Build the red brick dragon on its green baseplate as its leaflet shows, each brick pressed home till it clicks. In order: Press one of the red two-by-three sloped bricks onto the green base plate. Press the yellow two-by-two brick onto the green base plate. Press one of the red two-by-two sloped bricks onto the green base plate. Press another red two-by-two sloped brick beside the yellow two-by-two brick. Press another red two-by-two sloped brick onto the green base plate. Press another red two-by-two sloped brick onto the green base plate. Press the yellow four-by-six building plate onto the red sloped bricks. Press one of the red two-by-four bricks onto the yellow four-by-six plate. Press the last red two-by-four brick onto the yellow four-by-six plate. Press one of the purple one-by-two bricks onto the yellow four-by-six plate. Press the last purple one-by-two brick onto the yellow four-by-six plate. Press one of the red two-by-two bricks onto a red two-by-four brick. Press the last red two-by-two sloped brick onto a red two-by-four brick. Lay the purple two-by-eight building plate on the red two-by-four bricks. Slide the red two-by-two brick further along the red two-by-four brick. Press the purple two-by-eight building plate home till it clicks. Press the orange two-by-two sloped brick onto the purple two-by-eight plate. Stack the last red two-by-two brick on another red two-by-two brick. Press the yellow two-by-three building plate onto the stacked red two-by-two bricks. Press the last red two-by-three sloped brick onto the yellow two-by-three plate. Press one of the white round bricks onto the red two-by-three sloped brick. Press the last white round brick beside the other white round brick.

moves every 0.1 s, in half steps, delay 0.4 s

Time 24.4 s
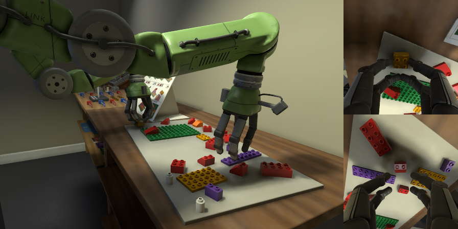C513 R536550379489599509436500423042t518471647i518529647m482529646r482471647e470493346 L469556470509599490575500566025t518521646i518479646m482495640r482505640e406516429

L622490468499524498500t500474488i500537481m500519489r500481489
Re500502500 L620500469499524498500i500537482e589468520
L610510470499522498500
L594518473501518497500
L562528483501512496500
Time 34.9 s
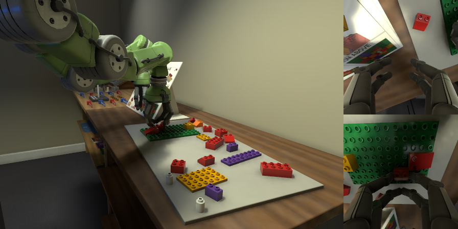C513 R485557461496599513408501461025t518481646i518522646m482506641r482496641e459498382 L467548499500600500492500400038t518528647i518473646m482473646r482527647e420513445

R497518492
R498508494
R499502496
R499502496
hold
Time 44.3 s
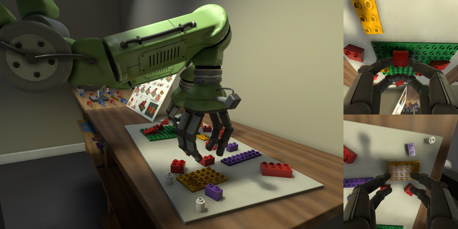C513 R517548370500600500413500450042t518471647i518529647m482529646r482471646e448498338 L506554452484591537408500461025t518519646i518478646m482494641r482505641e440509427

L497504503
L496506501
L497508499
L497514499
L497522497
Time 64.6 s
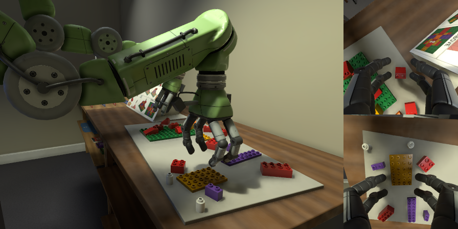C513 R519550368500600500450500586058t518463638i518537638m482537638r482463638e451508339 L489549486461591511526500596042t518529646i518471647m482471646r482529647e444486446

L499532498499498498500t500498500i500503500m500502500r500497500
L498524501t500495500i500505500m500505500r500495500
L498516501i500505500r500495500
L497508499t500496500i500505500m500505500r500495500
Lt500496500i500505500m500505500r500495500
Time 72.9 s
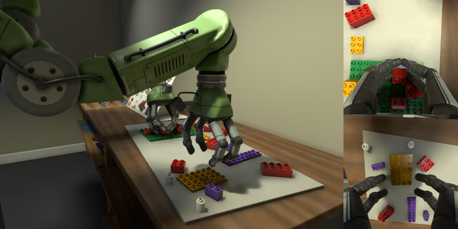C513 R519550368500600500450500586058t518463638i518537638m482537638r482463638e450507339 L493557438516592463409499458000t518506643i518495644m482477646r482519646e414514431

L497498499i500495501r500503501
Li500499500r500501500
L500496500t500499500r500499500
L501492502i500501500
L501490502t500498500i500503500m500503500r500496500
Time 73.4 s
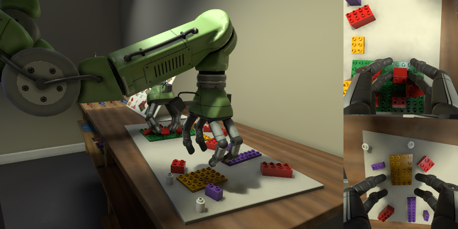C513 R519550368500600500450500586058t518463638i518537638m482537638r482463638e450507339 L493556439516592463409500458037t518528646i518475646m482475646r482525646e414513431

L500496500t500497500i500504500m500504500r500495500
Lt500496500i500505500m500504500r500495500
L500502500t500496500i500505500m500504500
Lt500496500m500499500r500499500
Lt501500500i500502499m500502499r500497499
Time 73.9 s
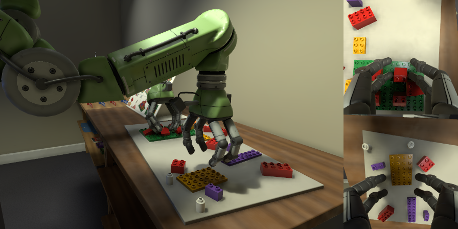C513 R519550368500600500450500586058t518463638i518537638m482537638r482463638e450507339 L494555439516592463409500458038t518527646i518473647m482474646r482526647e414513431

Lt500495498i500510496m500511497r500487496
Lt500488495i500520492m500522492r500477491
Lm500522492
L497500499t500485494i500521490m500531486r500469485
Lt500489495i500516492m500534484r500466483
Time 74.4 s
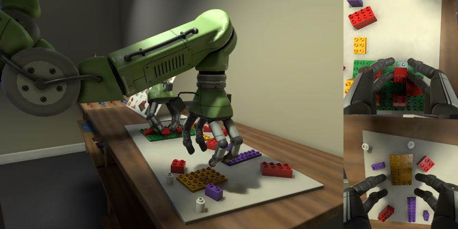C513 R519550368500600500450500586058t518463638i518537638m482537638r482463638e450507339 L494555439516592463409499458027t518522646i518479647m482477646r482523647e415513431

Lt500492496i500511494m500533484r500467483
Lt500499500i500501500m500524491r500476490
Lt500506502i500492503m500514495r500486495
L498502501t500513504i500483506m500503499r500496499
L497506499t500511504m500505499r500495499
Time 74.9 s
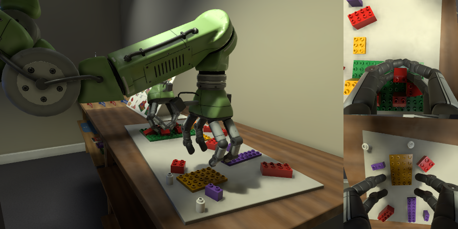C513 R519550368500600500450500586058t518463638i518537638m482537638r482463638e450507339 L494555439516592463409500458000t518510641i518499639m482479646r482520646e414513431

L497510499t500497499i500503499m500519494r500481493
L497520497t500483493i500522489m500531486r500468485
L497526497t500480491i500527486m500534483r500466483
L494530496t500488495i500517491m500534484
L492534496t500496498i500505498m500527489r500471488
Lt500503501i500496502m500518494r500481494
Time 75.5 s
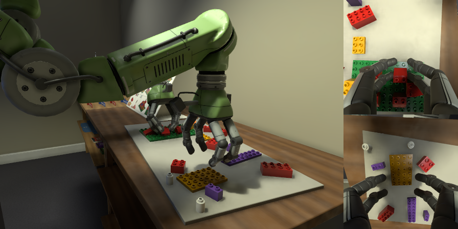C513 R519550368500600500450500586058t518463638i518537638m482537638r482463638e450507339 L494556439516592464409500458019t518520645i518485644m482478646r482521646e414513431

L495530498t500510503i500487505m500509499r500491499
L496520499t500513504i500482506m500503501r500498501
L496510501t500505502i500493503m500512499r500489499
L498502501t500490496i500513494m500525492r500476492
L498498501t500480491i500527486m500534485r500467485
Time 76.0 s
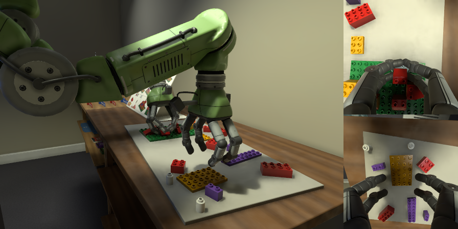C513 R519550368500600500450500586058t518463638i518537638m482537638r482463638e451507339 L494558438517592465409501458000t518510641i518498639m482478644r482519644e414514431

Lt500484493i500522488r500466484
Lt500493497i500511495m500533485r500467485
Lt500499500i500501500m500524491r500476491
Lt500507503i500491504m500514496r500486496
Lt500513505i500482507m500504500r500496500
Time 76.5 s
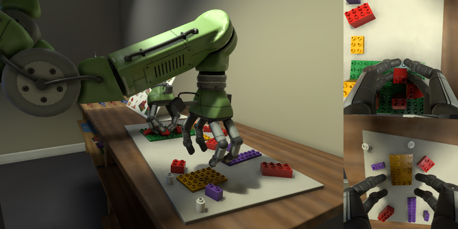C513 R519550368500600500450500586058t518463638i518537638m482537638r482463638e451507339 L494557439516592464409500458004t518513642i518493641m482479645r482520645e414514431

Lt500510503i500486505m500506499r500494499
Lt500496498i500505498m500520493r500480493
Lt500482492i500523487m500532485r500468484
Lt500481492i500525487m500534484r500466483
Lt500489495i500515492m500534484
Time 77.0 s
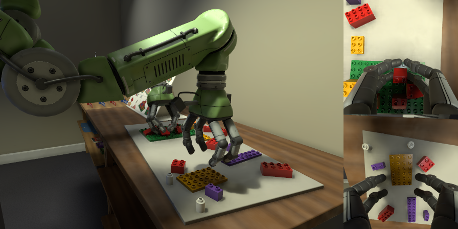C513 R519550368500600500450500586058t518463638i518537638m482537638r482463638e450507339 L494557439516592464409500458008t518516644i518492642m482478646r482521646e414514431

Lt500497499i500505498m500529488r500472487
Lt500503501i500496502m500519493r500481493
Lt500510504i500487506m500509498r500491498
Lt500513505i500482507m500503500r500497500
Lt500505502i500493503m500512497r500488497
Lt500490496i500513494m500525490r500475490
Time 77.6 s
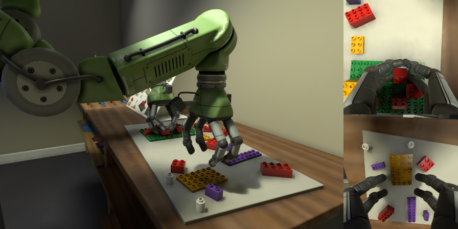C513 R519550368500600500450500586058t518463638i518537638m482537638r482463638e450507339 L494557439516592463409500458000t518509641i518498638m482479645r482520646e414514431

Lt500480490i500527485m500535483r500465482
Lt500484492i500523487
Lt500493496i500511494m500533484r500467483
Lt500500501i500500501m500524490r500476490
Lt500507503i500491505m500514496r500486495
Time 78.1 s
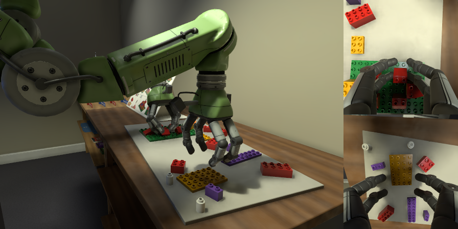C513 R519550368500600500450500586058t518463638i518537638m482537638r482463638e450507339 L494557439516592464409500458013t518517644i518488643m482478646r482520646e414514431

Lt500514504i500482507m500504499r500496499
Lt500511503i500485505m500505499r500495499
Lt500497499i500504498m500519494r500481493
Lt500483493i500523488m500531486r500469485
Lt500480492i500526487m500535484r500466483
Lt500488495i500517491m500534484
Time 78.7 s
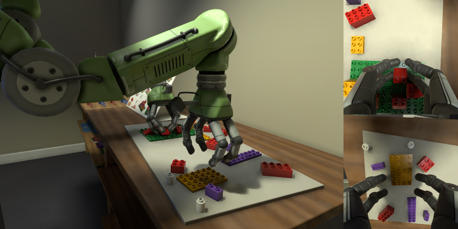C513 R519550368500600500450500586058t518463638i518537638m482537638r482463638e450507339 L494557439516592464409500458009t518516643i518491642m482478646r482521646e414514431

Lt500496499i500505498m500528488r500471487
Lt500503501i500496502m500519493r500481493
Lt500510504i500487506m500509498r500490498
Lt500513504i500482507m500503500r500496500
Lt500505502i500493503m500512497r500488497
Lt500490496i500513494m500525490r500475490
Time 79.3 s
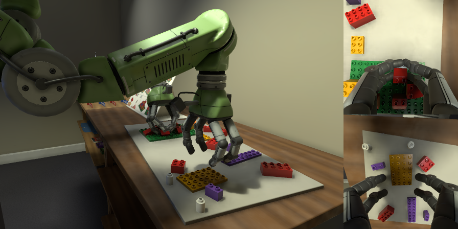C513 R519550368500600500450500586058t518463638i518537638m482537638r482463638e450507339 L494557439516592464409500458000t518510641i518498638m482479646r482520646e414514431

Lt500480491i500527485m500534483r500465482
Li500522487m500534483
Lt500493497i500510495m500532485r500468484
Lt500501500i500499501m500523491r500477490
Lt500507503i500490505m500513496r500487496
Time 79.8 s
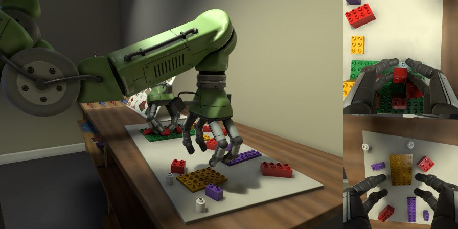C513 R519550368500600500450500586058t518463638i518537638m482537638r482463638e450507339 L494557439516592464409500458004t518513643i518493641m482479646r482520646e414514431

Lt500514504i500482507m500503499r500497499
Lt500510503i500486505m500506498r500493498
Lt500495498i500505497m500520493r500480492
Lt500481493i500524488m500532486r500468485
Lt500481492i500526487m500534484r500466483
Lt500489495i500516492
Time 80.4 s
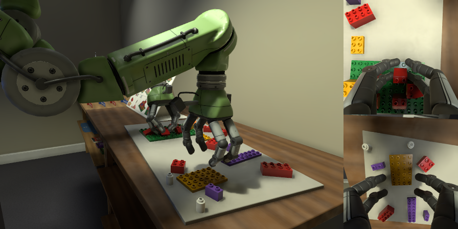C513 R519550368500600500450500586058t518463638i518537638m482537638r482463638e450507339 L494557439516592463409500458016t518519644i518487644m482478646r482521646e414514431

Lt500497499i500504499m500527489r500472488
Lt500504502i500495503m500518494r500482494
Lt500511504i500486506m500508498r500492498
Lt500513504i500483506m500503500r500496500
Lt500503501i500495502m500513497r500486496
Lt500488495i500515492m500526489r500474489
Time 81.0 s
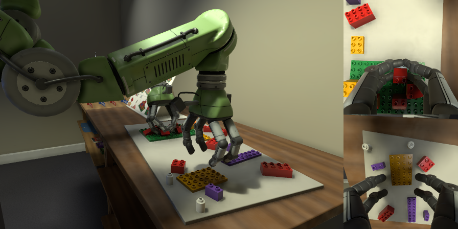C513 R519550368500600500450500586058t518463638i518537638m482537638r482463638e450507339 L494557439516592463409500458000t518510641i518498639m482479645r482520646e414514431

Lt500480491i500526486m500535483r500465483
Li500521488m500534483r500466483
Lt500494497i500509495m500532485r500468484
Lt500501500i500500501m500523491r500477490
Lt500507503i500490505m500513496r500487496
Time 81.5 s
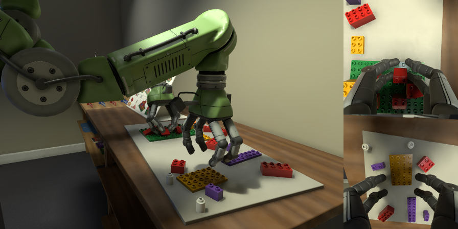C513 R519550368500600500450500586058t518463638i518537638m482537638r482463638e450507339 L494557439516592464409500458002t518512642i518494640m482478646r482520646e414514431

Lt500514505i500482508m500503500r500497500
Lt500510503i500486505m500506498r500494498
Lt500496498i500505497m500520493r500480492
Lt500481492i500524487m500532485r500468484
Lt500481492i500526487m500534484r500466483
Lt500489495i500516492
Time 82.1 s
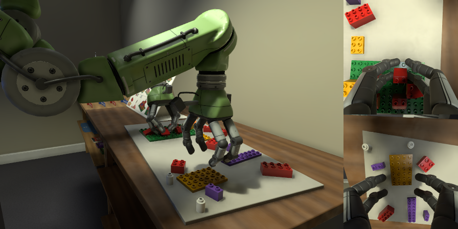C513 R519550368500600500450500586058t518463638i518537638m482537638r482463638e450507339 L494557439516592463409500458009t518516644i518491642m482478646r482521646e414514431

Lt500497499i500504499m500527489r500472488
Lt500504502i500495503m500518494r500482494
Lt500510504i500486506m500508498r500492498
Lt500513504i500482506m500503499r500496499
Lt500503501i500495502m500513496r500486496
Lt500488495i500515492m500526489r500474489
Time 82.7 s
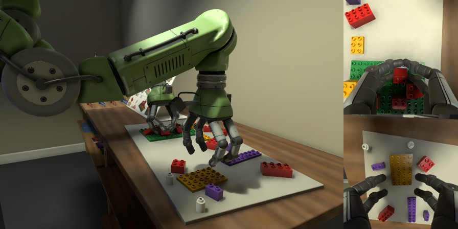C513 R519550368500600500450500586058t518463638i518537638m482537638r482463638e450507339 L494557439516592463409500458000t518510641i518498639m482479646r482520646e414514431

Lt500480491i500527486m500535484r500466483
Lt500485493i500521488m500534484
Lt500492496i500511494
Lt500499500i500502500m500526490r500474489
Lt500505502i500493504m500516495r500484494
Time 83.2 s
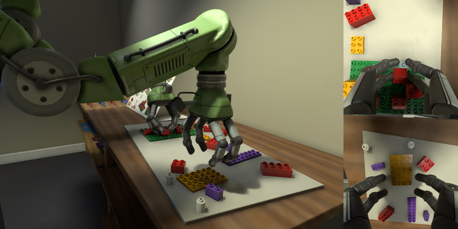C513 R519550368500600500450500586058t518463638i518537638m482537638r482463638e450507339 L494557439516592463409500458002t518512642i518494640m482478645r482520646e414514431

Lt500512504i500484506m500506499r500494498
Lt500512504i500483506m500503500r500496500
Lt500501500i500499500m500516495r500484495
Lt500486494i500518491m500528488r500471487
Lt500480491i500527486m500534483r500465483
Lt500486494i500519490r500466483
Lt500495499i500507497m500530487r500470486
